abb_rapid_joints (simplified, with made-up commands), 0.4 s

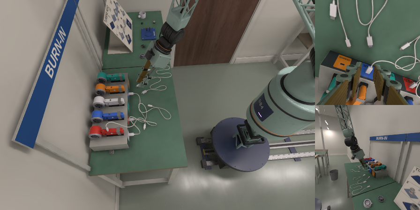R joints 23 45 119 -61 -22 25, 811 -211 121, 51 13 -85, -27 96 -1, 30. Torso joints 193. Base. Camera 762 434 892, -4 -52 -85, -100 8 -1
MoveAbsJ [22.9,45.0,119.5,-61.3,-21.6,25.0], v10, fine, tool0;
g_MoveTo 30.0;
Set_torso [193.3];
Set_base [0.0,0.0,0.0];

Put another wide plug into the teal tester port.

MoveAbsJ [28.2,50.2,116.6,-80.6,-27.2,25.2], v200, fine, tool0;
Set_base [-0.1,0.0,0.0];
